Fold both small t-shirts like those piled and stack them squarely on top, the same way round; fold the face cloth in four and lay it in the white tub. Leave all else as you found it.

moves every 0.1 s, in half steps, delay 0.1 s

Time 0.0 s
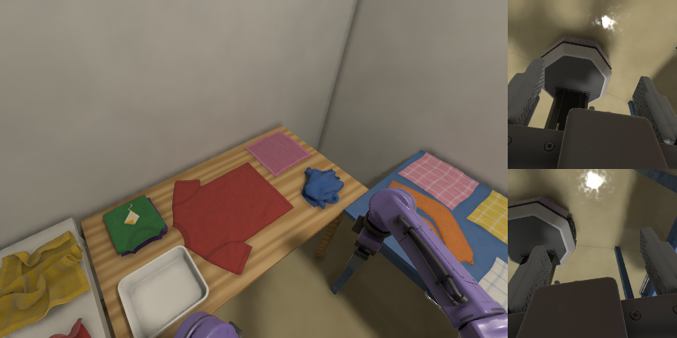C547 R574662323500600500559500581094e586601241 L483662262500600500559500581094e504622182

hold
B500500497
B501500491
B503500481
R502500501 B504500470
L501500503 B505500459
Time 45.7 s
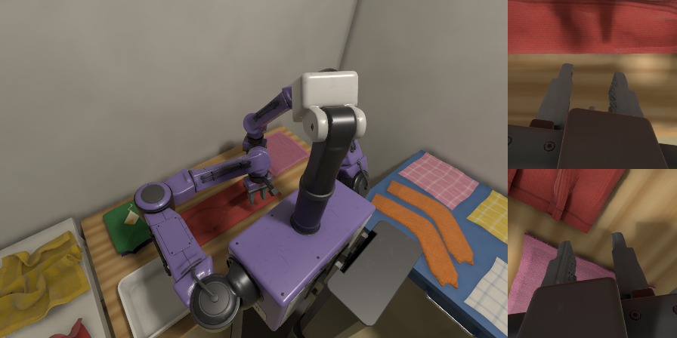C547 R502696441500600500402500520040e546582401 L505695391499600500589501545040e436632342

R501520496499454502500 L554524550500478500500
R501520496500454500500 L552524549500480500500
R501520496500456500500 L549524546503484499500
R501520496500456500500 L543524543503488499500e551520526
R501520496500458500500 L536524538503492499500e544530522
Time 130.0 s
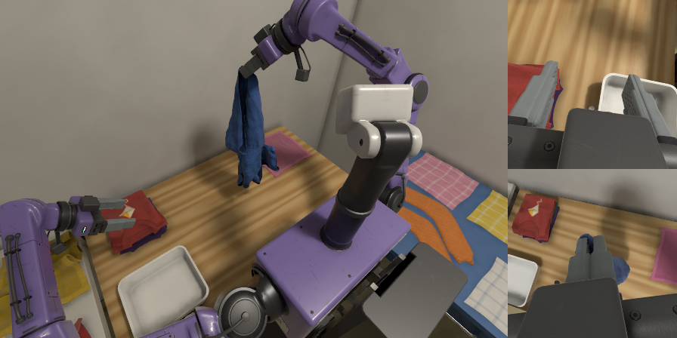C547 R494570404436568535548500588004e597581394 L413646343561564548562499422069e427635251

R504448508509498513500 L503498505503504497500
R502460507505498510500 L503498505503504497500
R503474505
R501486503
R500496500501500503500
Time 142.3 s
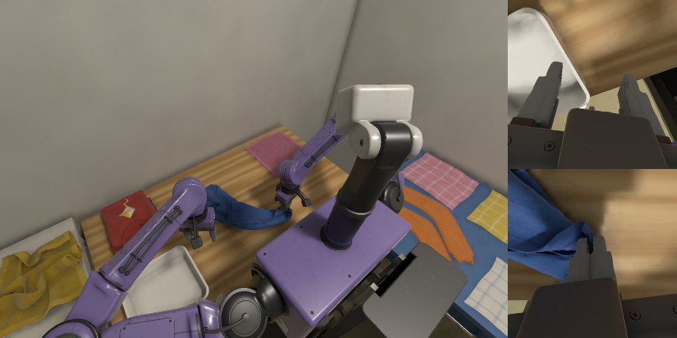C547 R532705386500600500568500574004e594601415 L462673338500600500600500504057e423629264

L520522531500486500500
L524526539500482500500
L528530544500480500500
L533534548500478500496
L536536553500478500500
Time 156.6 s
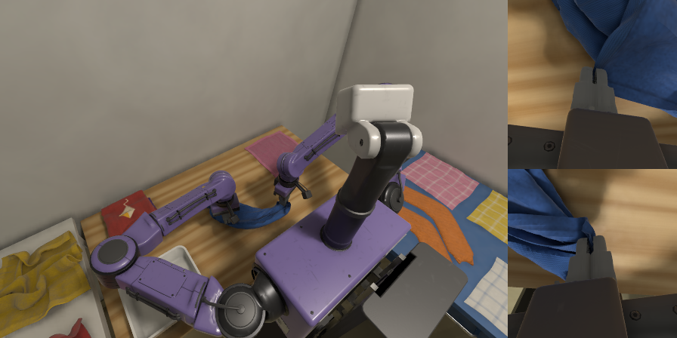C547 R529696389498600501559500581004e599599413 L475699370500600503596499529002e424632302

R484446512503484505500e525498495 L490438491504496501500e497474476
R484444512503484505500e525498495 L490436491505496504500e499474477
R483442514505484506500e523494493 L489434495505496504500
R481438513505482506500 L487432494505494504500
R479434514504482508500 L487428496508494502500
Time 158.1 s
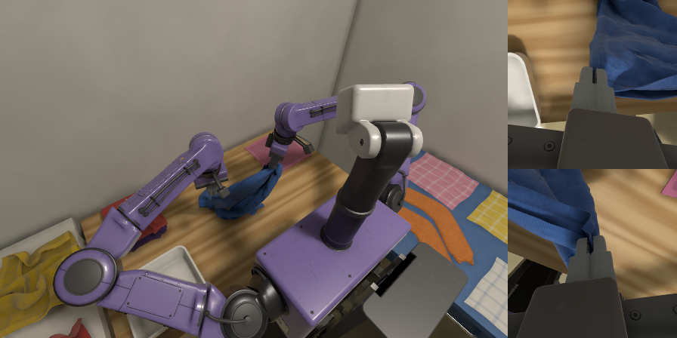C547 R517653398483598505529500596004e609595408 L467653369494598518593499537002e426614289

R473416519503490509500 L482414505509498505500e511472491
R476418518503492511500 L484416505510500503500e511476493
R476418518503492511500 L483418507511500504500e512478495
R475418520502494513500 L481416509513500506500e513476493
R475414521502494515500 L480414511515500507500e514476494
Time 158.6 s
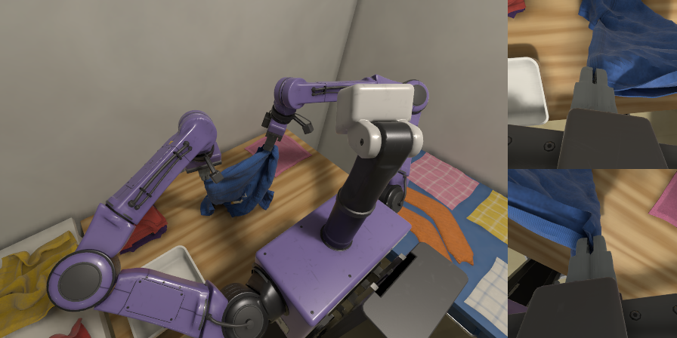C547 R511636402475597506523500597004e608592405 L463636370491597524593499538002e429607287

R475412521503494518500 L478410510517500507500e514476496
R474410523504494520500 L477410512519500508500e512478495
R474410523504494520500 L477408514519498508500e511480497
R472408523504494522500 L476408516520498508500
R474410523506496523500 L476408516522500509500
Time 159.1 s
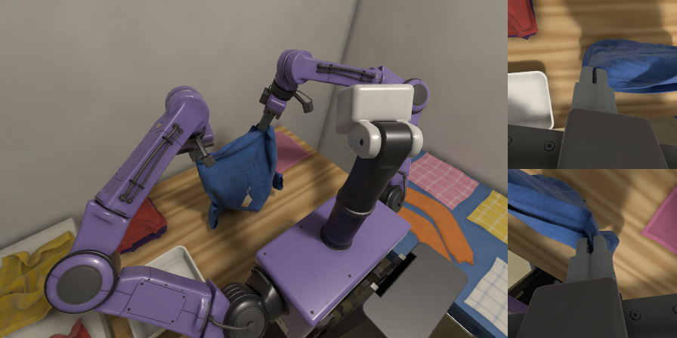C547 R505616407462592507518500598004e606590404 L458615373486592537592499538002e432602286

R474410523505496525500e490496499 L476412516522500509500
R475414521505496525500e489498501 L476414516522500509500
R477418520503496524500 L477420514522500511500
R479426521504496522500 L478424516520500510500
R482432517504498520500 L481432515519500508500e506492508
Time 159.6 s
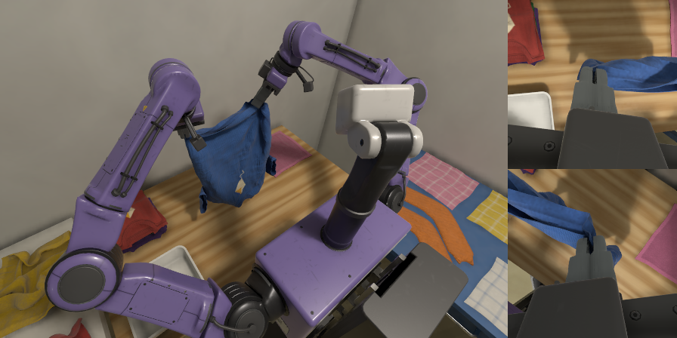C547 R500598412447585508515500599004e604589403 L453598376480584550593499538002e435598286

R483440516503498518500 L481438513517500507500e505494510
R486448512504498516500 L484450510515500507500e501498509
R486458510502498513500 L487460509513500506500
L492476506
R497488503501500504500 L497488503
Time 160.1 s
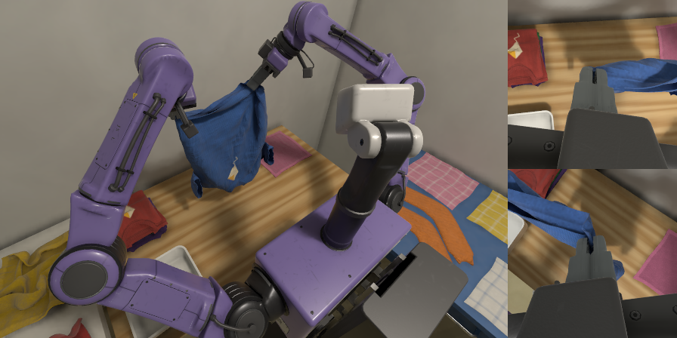C547 R497586415438578509514500599004e602588403 L450586378476577559593500538002e436597287

hold
hold
hold
hold
hold
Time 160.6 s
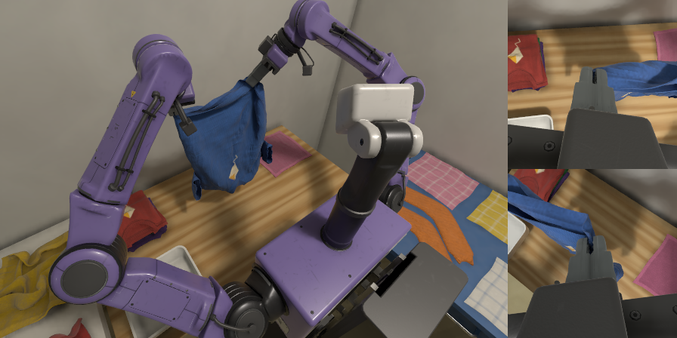C547 R497586415437577509514500599004e602588403 L450585379476577560593500538002e436597287

hold
hold
hold
hold
hold
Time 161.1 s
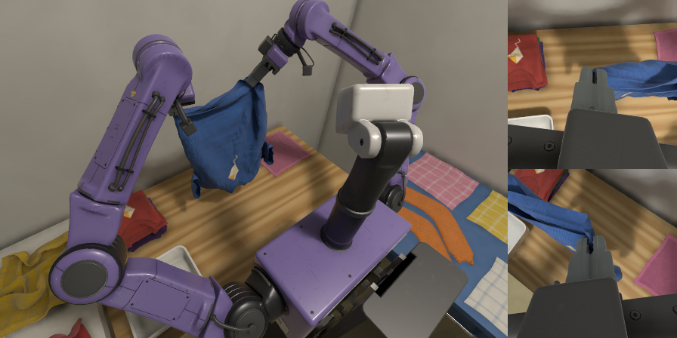C547 R497586415437577509514500599004e602588403 L450585379476577560593500538002e436597287

hold
hold
hold
hold
hold
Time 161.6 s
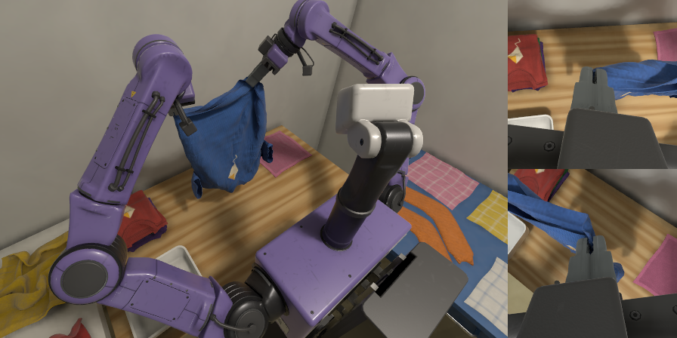C547 R497586415437577509514500599004e602588403 L450585379476577560593500538002e436597287

hold
hold
hold
hold
hold
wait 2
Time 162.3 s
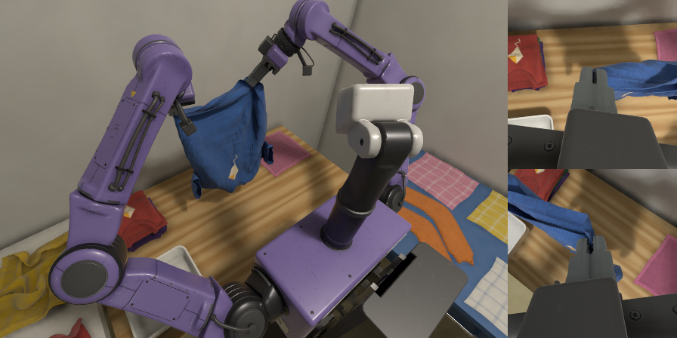C547 R497586415437577509514500599004e602588403 L450585379476577560593500538002e436597287

hold
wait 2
B499500500
B491500500
B477500500
B464500498
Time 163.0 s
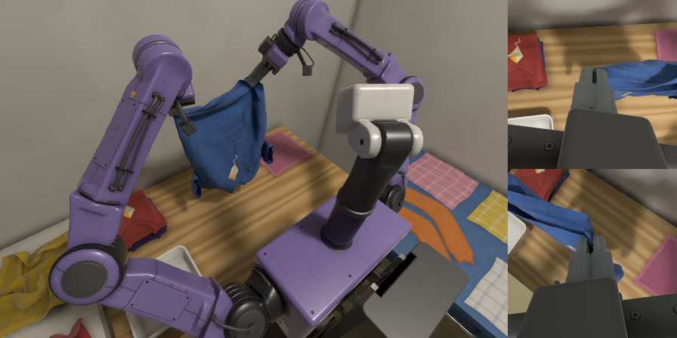C547 R497586415437577509514500599004e603588402 L450586378476577559592500538002e436597286

B460500495
B467501494
B483501495
hold
hold
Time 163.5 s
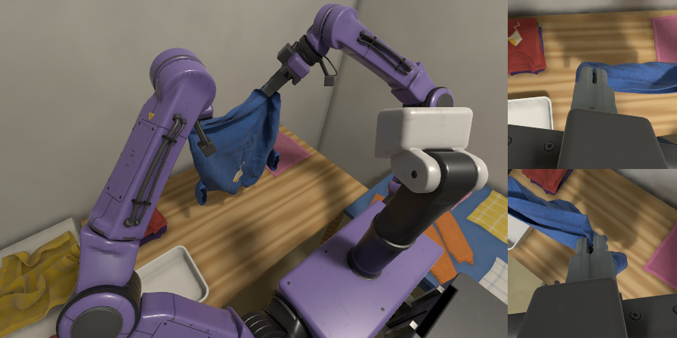C547 R509585401436576510515499599004e613588389 L462584364476576560593500537002e445597275

hold
hold
hold
hold
hold
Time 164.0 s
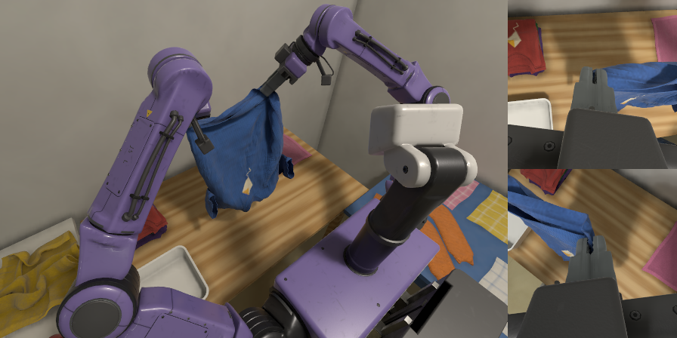C547 R507585402437577509514500599004e612588390 L460585365476576560593500538002e445597275

hold
hold
hold
hold
hold
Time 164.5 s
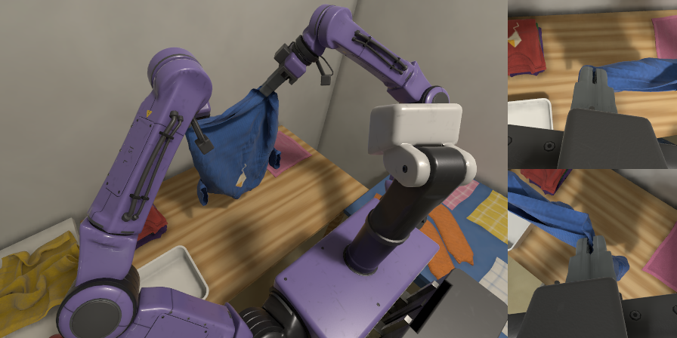C547 R507586402437577509514500599004e612588390 L459585366476577560593500538002e445597275

B500500500
hold
hold
hold
hold
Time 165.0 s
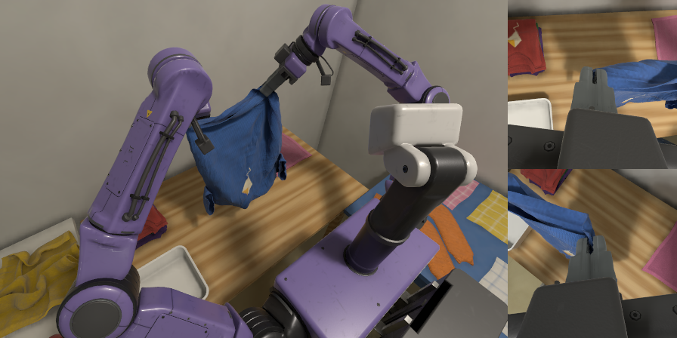C547 R507586403437577509514500599004e612588390 L459585366476577560593500538002e445597275

hold
hold
hold
hold
R481500521500504506500 L481500521506498502500
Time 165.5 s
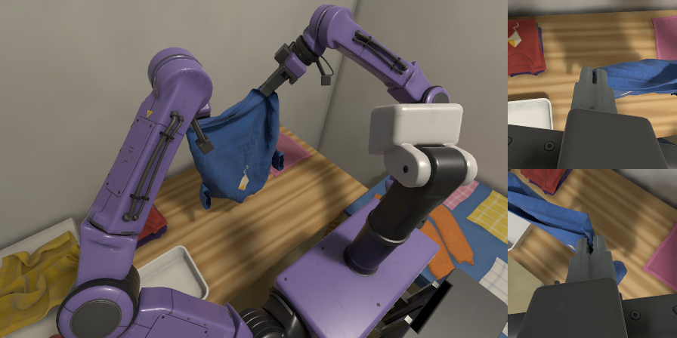C547 R506586403437577509514500599004e612588390 L459586366476577560593500538002e445597275

R461502546501510511500 L459502546511498505500
R438504571504514516500 L436504570515498507500e487524536
R427506582505516518500 L425506581517498507500e487530542
R420506588506518521500 L420506588519496508500e488532546
R420506590506520523500 L418506590520494508500e492532546
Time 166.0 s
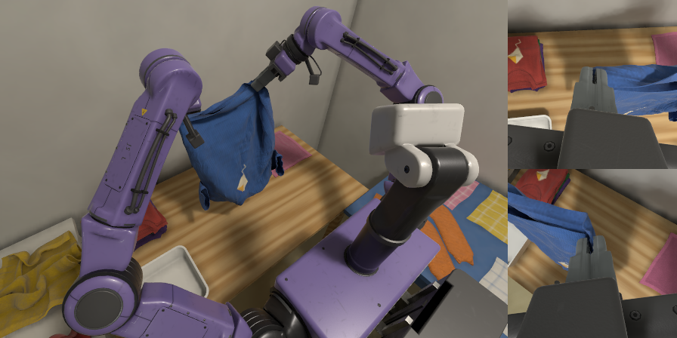C547 R497586414432571515522500598004e605589392 L450586377473571565592500539002e443602281

R419506594507520523500 L417506594522494511500e494530548
R416508596507520523500 L414508595522496511500e497530549
R414510597508520521500 L412510596520496510500e501526551
R414512595508520521500 L412512594520496510500e504526549
R420514590509520519500 L418514590520496510500e506526550
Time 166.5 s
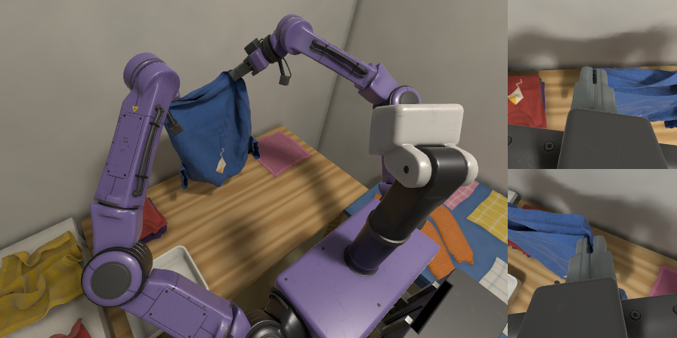C547 R482588431425561526534500594004e595591394 L434588394467561572591500542002e443606290

R425514586509520519500 L423514585520496510500e509524547
R432516579509518518500 L430516579518496510500e512522548
R436516572508516515500 L436516572516496509500e516518545
R443518562509514513500 L444518560515496507500e512516541
R453520550507512511500 L453518550511496505500
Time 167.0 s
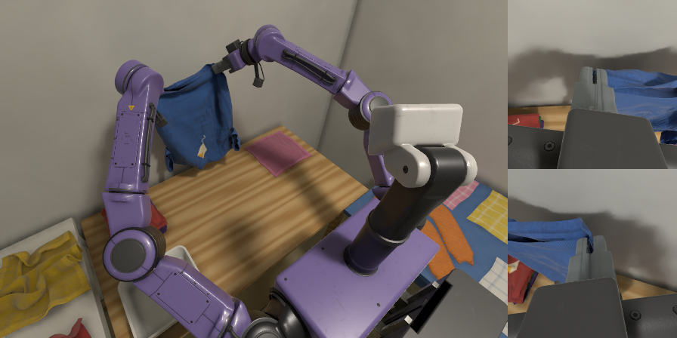C547 R465592450423549540546500589004e576597394 L417592413461549578590500544002e446611302

R465520537506510508500 L466520536509498505500
R478522525505508506500 L478522525
R490530512501504503500 L490528512
R499540502500502500500 L499538504500500500500
R506554494497500497500 L506554495497500497500
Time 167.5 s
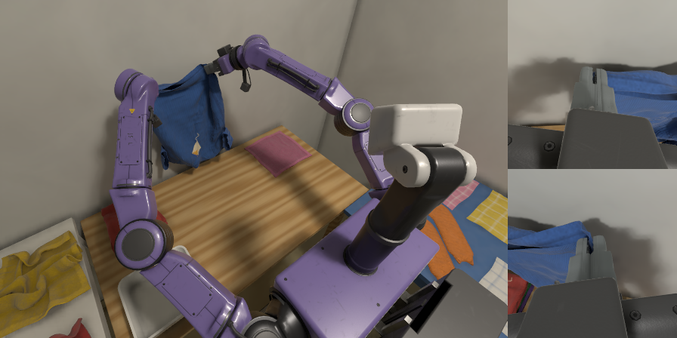C547 R459596456423544546551500586004e571600394 L411596420459544580589500545002e447613304

R509566490495500494500 L507568490495500496500e472530475
R511576485494500492500 L511576485493500496500e470534474
R514582483495500490500 L512582481491500495500
R518582476493500487500e532498512 L518580476487500494500
R525580468491500487500e534496511 L524582470485500493500
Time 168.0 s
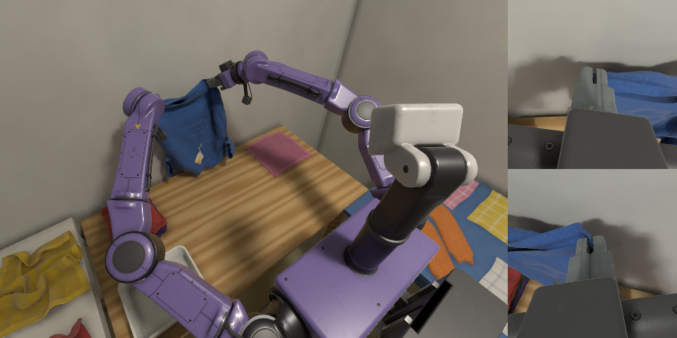C547 R461611454425549544551500586004e579599397 L413611418460549578589500546002e440620298

R534580458490500484500e539490508 L534580458484500491500
R542582446489500482500e543484503 L542582446482500490500
R549584438488500479500e544480499 L547582435478500489500
R553584430488500477500e541480496 L551584430476500489500
R555584429486502477500e538482493 L553584429474500488500
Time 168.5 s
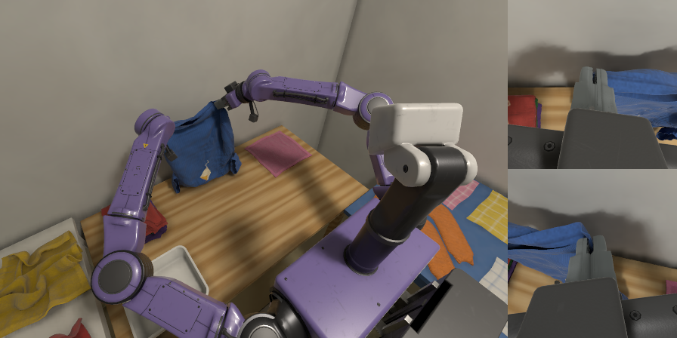C547 R468628444431560540551500586004e587596398 L420628408463560571589500546002e435624289

R555584429486500477500e533484494 L555586429475500486500
R555582429486498477500e532490497 L555584429477500487500
R555582431488492477500 L553582430477500487500
R555582429488486477500 L553582429476500489500
R555582429488478477500 L555580429476500489500
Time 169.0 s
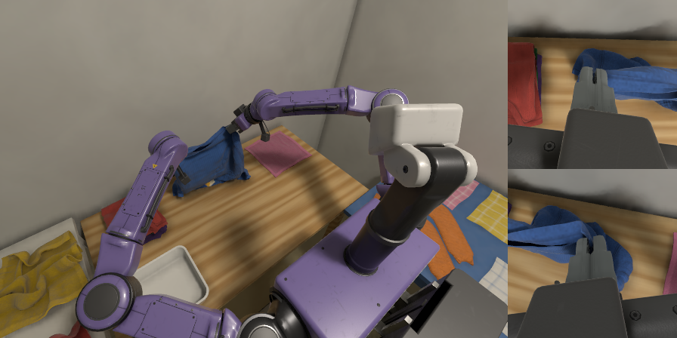C547 R480645430441573533549500587004e595594397 L431645393469573560589500546002e433627280

R556580427489472476500 L558580426476500489500e492514464
R557578425489470476500 L558580426476500489500
R557578425491470476500e528522519 L557580423477500487500
R557578425491472476500e522520515 L557578425477500487500
R556576427493476477500e515516511 L556576427477500487500
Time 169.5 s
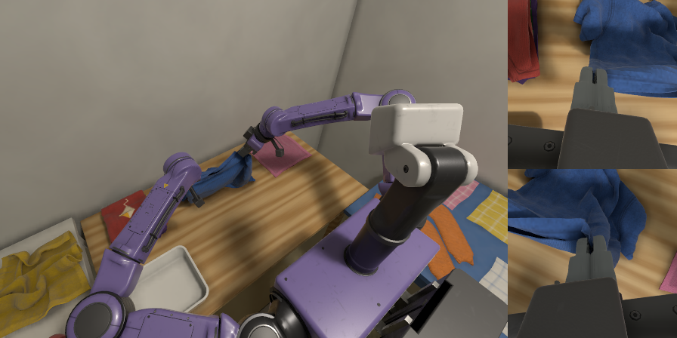C547 R491662415449584517532500595004e601598400 L443662378475584548589500546002e431630272

R555574429493482475500e505506504 L555574429476500489500
R553572430493490475500e496498499 L553572430476500489500
R553572430494496473500e487492494 L553572430476500489500
R553570430494498473500e480490492 L550570432475500486500
R552570432494500471500e473490492 L552570432475500486500
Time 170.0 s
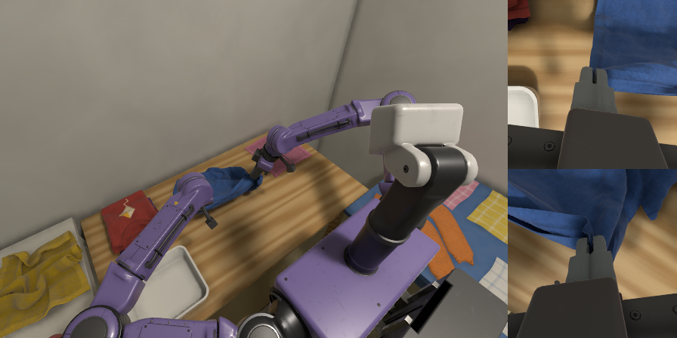C547 R502677400463593508523500597004e601598400 L454677363483592534589500546002e431632267

R552568434494500473500 L550568434475500486500
R549568436494500473500 L552568434474500488500
R549564438493500475500 L549564438474500488500
R549560438495500475500 L546562439476500489500
R545556441494498477500e464500495 L545556441480500490500e499518496
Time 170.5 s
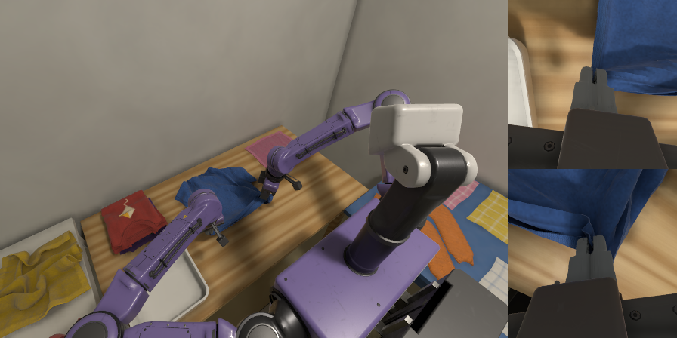C547 R511690388480598505523500597004e595596398 L463690351490598519589500546002e431634266

R544554445495498482500e466502496 L543552442484500491500
R542550446496500484500e468504496 L542550446485500493500
R541548448498500487500 L541548448487500494500
R539546447497500489500 L541546448489500495500
R539544447497500491500 L539542447491500495500
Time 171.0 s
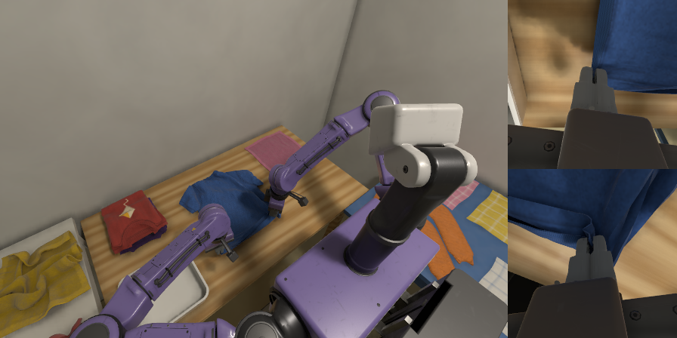C547 R520701376493600502523500597004e588596397 L472701340496600506589500546002e430638265

R538540451499500491500 L536540450493500496500
R535536454498500493500e471502493 L534536456493500496500
R530528463498500493500 L528530465495500496500
R523522472 L521522471
R514512483 L514514483
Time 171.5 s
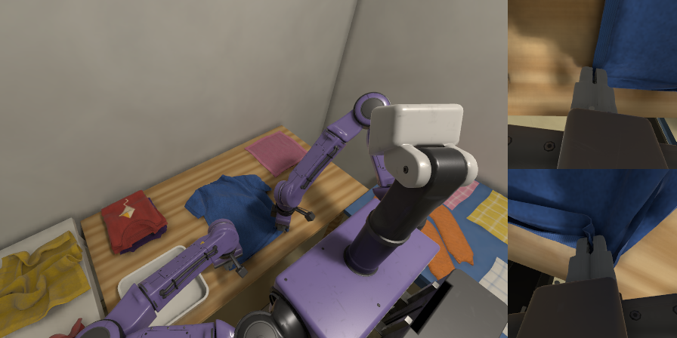C547 R528710366499600500523500597004e580596395 L480710329500600501589500546002e430640262

R507506492 L507506490498500499500
hold
hold
hold
hold
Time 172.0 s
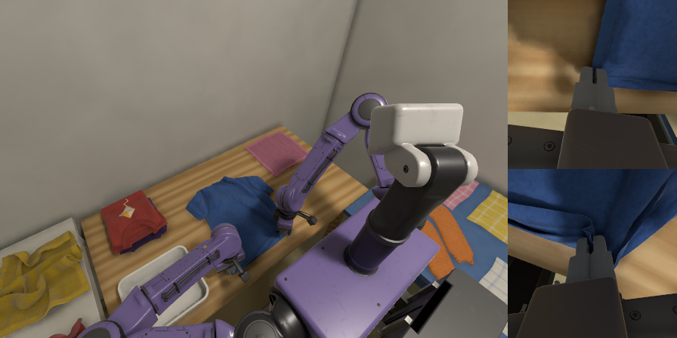C547 R529711364500600500523500597004e580596395 L481711327500600500589500546002e430641262

R500500500500502500511
R500500500501506498526
R502500501501510498500
R502498501501512498500
R503498499499514497500
R504496499499516497504
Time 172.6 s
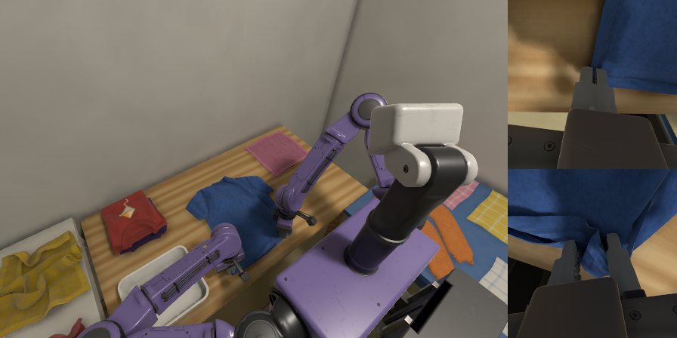C547 R530711364501600500528500596030e579595394 L481711327500600500589500546002e430641262

R506490500499518497500
R508482500499520497500
R512470502499520497500
R516460501499520497504e540482498
R522450503499520497500
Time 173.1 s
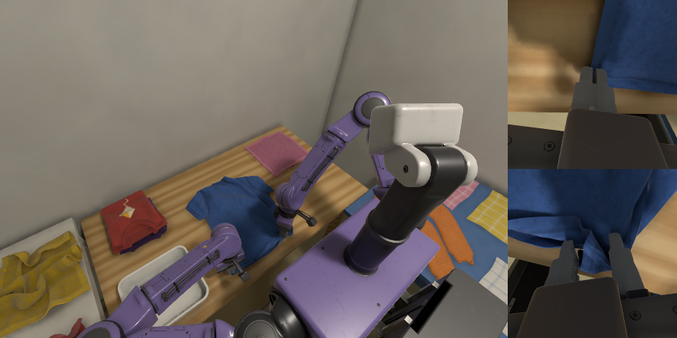C547 R531708364503600499539500592034e581593393 L481711327500600500589500546002e430641262

R525446501497520495503
R524446503497522495500
R524448503497522495500
R522454505499520497500
R522458505499520497504
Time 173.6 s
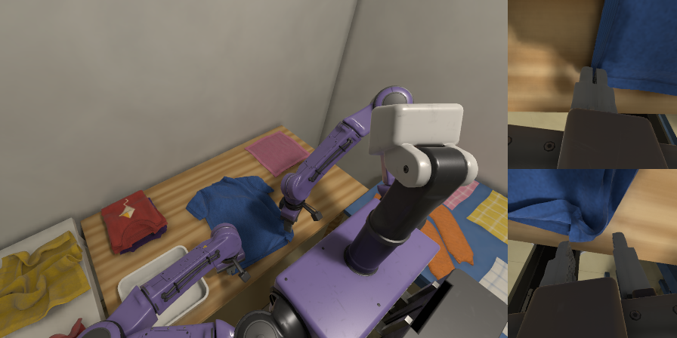C547 R536698365505600497552500585041e592588391 L481711327500600500589500546002e430641262

R523462507499518497500
R523464507499518496500e548492494
R523466507499514497500e545496495
R521468506499514497505
R519474506499510497500
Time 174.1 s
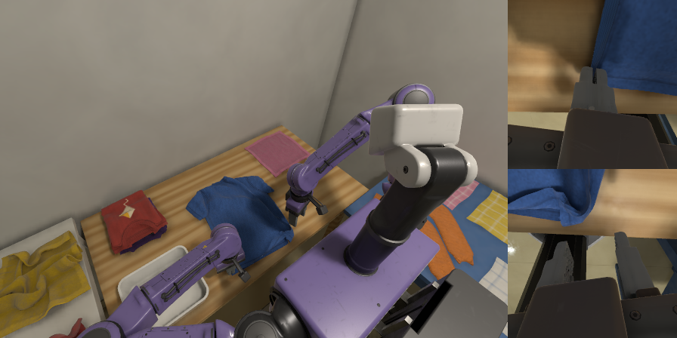C547 R540690366506600495563500577045e602586389 L481711327500600500589500546002e430641262

R516480503499510497500 L500500500
hold
R504494501
hold
hold
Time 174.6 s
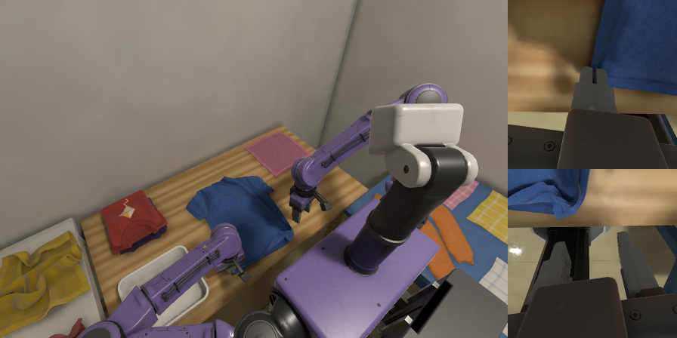C547 R543686366506600494568500574050e607585388 L481711327500600500589500546002e430641262

hold
R499502497500492500500
R497504495500484500497
R496508492502476501500
R494508492501470503500
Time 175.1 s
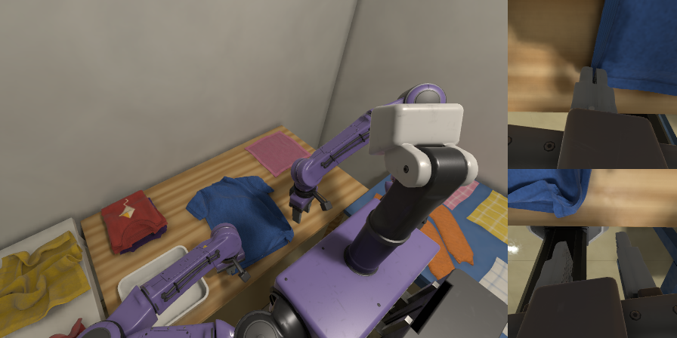C547 R543686366507600495563500578047e606585388 L481711327500600500589500546002e430641262

R493510489501466503500
R493512489501462503500e486514517
R493514487501460503500
R493514487501456503500
R493516489501454503500
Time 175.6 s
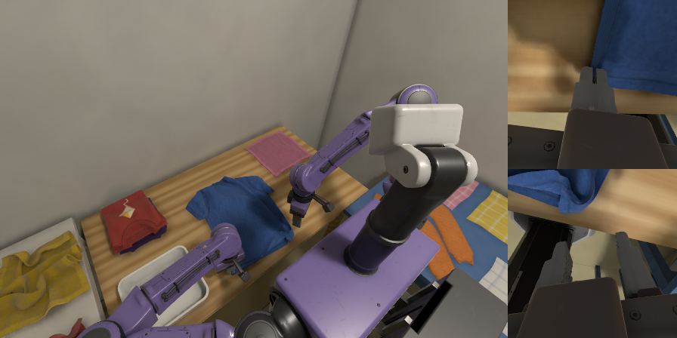C547 R541689364506600498540500592047e603587391 L481711327500600500589500546002e430641262

R493516487501452504497
R493518487499452504500e483520522
R493518487499450504500e483522522
R493518489499450502500e481524521
R493520489501450504500e481522519
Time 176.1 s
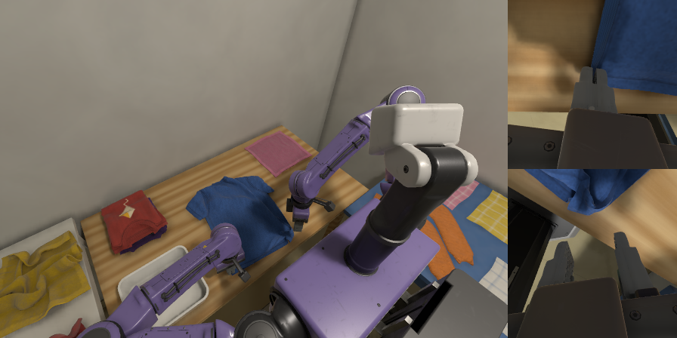C547 R540692361504600499506500600044e599591395 L481711327500600500589500546002e430641262

R493520489501452504500e482522517
R493520487501452504500e482522517
R493522489499454504497
R495522490499456502500
R496522492499460502500
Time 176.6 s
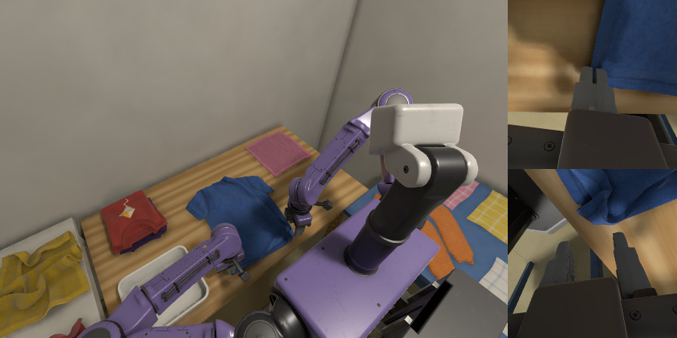C547 R538696359502600501475500597041e596595398 L481711327500600500589500546002e430641262

R496520492499464502500
R495520494499468502500
R497522495499472502500
R497522497499476502500
R499522497499482502500e491522514
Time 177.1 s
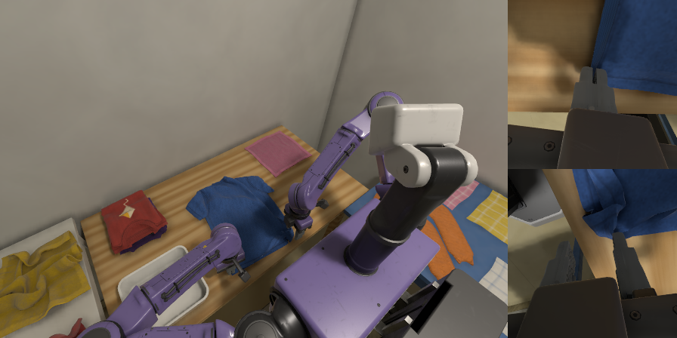C547 R537701358501600501450500587041e592599400 L481711327500600500589500546002e430641262

R500522500
R500526500
R500528500
R501532498
R501532498
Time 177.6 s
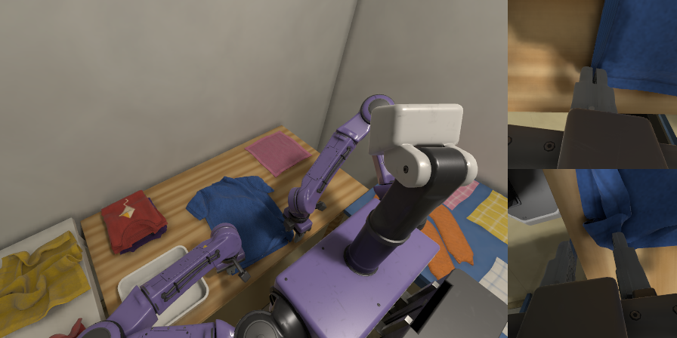C547 R537706358500600500446500584041e590602402 L481711327500600500589500546002e430641262

R500534500
R502532501
R500530500
R500526500
R500522500500500500497
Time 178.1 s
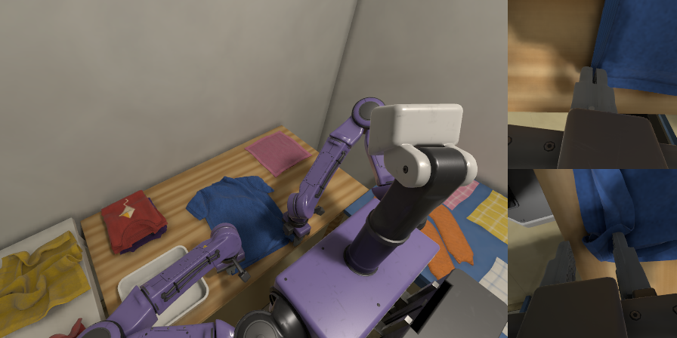C547 R537713358500600500447500585041e585605403 L481711327500600500589500546002e430641262

R500514500
R500510500
hold
hold
R502506501498500499496
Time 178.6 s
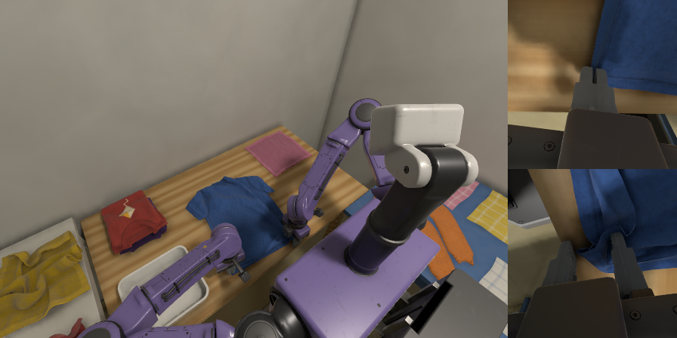C547 R537714358500600501447499585038e583606403 L481711327500600500589500546002e430641262

hold
R503506499498500499494
hold
R503506499499500497496
hold
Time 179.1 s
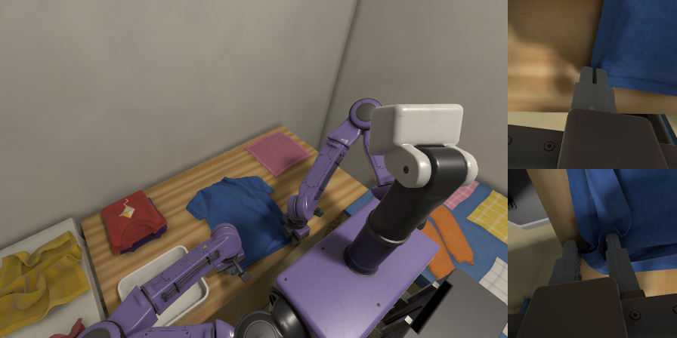C547 R537714358499600501446499584026e584606403 L481711327500600500589500546002e430641262

R503504499499500497496
Re502512507
R503506499498500499495
hold
R503506499498500499496
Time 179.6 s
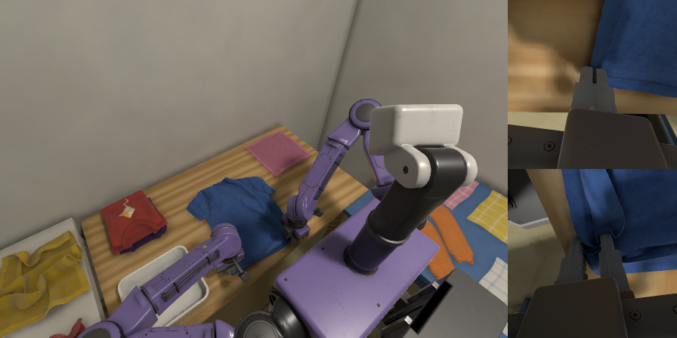C547 R537714358499600501447499584018e584607404 L481711327500600500589500546002e430641262

hold
R503506499499500497495
hold
R502506501499500497497
hold
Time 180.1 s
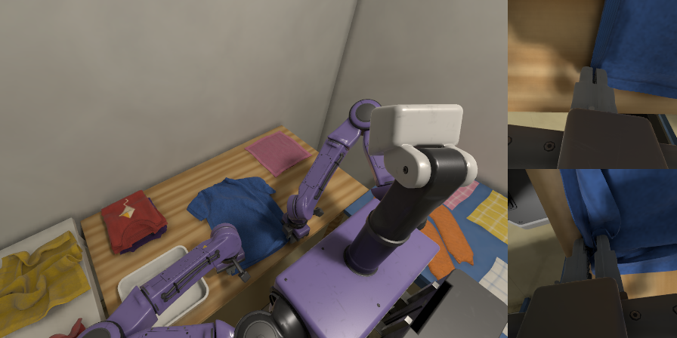C547 R537714358500600501447499585007e584607404 L481711327500600500589500546002e430641262

R502506501498500499497
hold
hold
hold
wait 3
R500498500501492498500 L499496502
